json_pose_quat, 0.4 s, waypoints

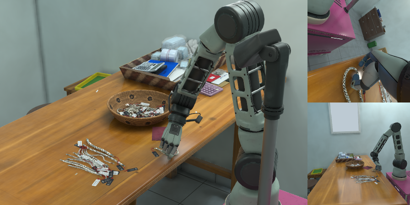R 571 -19 2, 26 15 -95, -51 86 0, 16, tips 14 20 90, 14 59 91, 5 37 62, -8 34 55, -18 32 50. Camera -328 1245 951, 55 -72 -43, -80 -60 -1
{"arm": {"position": [0.571, -0.019, 0.002], "rotation": [0.147, -0.259, 0.954, 0.041], "gripper": 0.016, "thumb": [0.014, 0.020, 0.090], "index": [0.014, 0.059, 0.091], "middle": [0.005, 0.037, 0.062], "ring": [-0.008, 0.034, 0.055], "little": [-0.018, 0.032, 0.050]}}

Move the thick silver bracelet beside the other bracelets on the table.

{"arm": {"position": [0.571, -0.020, -0.002], "gripper": 0.015, "thumb": [0.014, 0.019, 0.090], "index": [0.013, 0.059, 0.092], "ring": [-0.009, 0.034, 0.055]}}
